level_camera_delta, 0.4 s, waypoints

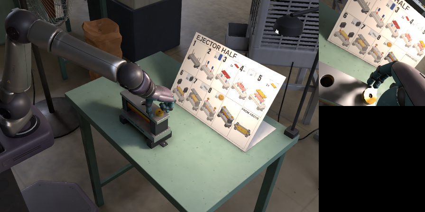R -1 771 898, -2 100 4, 84 -1 54, 46, tips 15 16 125, 24 76 126, 6 77 126, -10 40 66, -21 39 59. Base. Camera 918, 0 64 77, 100 0 0

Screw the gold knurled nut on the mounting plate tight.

R501501499499468496462t500515500i500484500m500484500r500499499l500500500 B500500500
